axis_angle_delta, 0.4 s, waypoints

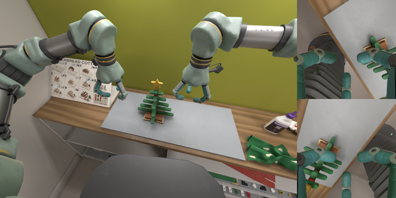R 462 -114 220, 0 0 -100, -99 13 0, 42, tips 0 -29 132, 25 15 132, -25 14 132. L 447 180 220, 0 0 -100, 99 -11 0, 42, tips 0 29 132, 25 -14 132, -25 -15 132. Base. Camera 106 9 567, 69 7 -72, 11 -99 0

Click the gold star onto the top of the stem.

done
